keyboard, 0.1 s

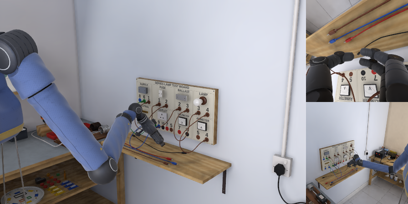R 40 662 1715, 54 81 22, -29 -7 96, 14, tips 0 -19 159, 15 17 160, -15 17 160. Base. Camera 1577, 0 24 97, 100 1 0

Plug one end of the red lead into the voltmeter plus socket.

> a3 r1 s7 i1 e4
